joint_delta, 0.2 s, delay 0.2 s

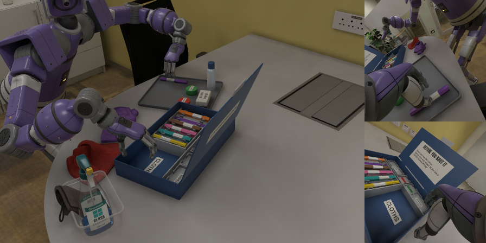R joints 51 56 3 113 62 -80 4, 523 -346 132, 8 2 -100, 96 26 8, 72, tips 15 3 124, 21 90 126, 4 91 125, -13 91 121. L joints 53 79 -27 103 116 -81 -81, 381 330 52, -5 -1 -100, 9 100 -2, 24, tips 15 -27 125, 21 -66 125, 4 -66 125, -13 -67 121. Torso joints 318. Base. Camera 966 -1146 847, -28 78 -56, 95 32 -4

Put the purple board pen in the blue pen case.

R500500500500500500500499t500500500i500500500m500500500r500500500 L479481488483477520476501t499499500i500500500m500500500r500500500 B500500500
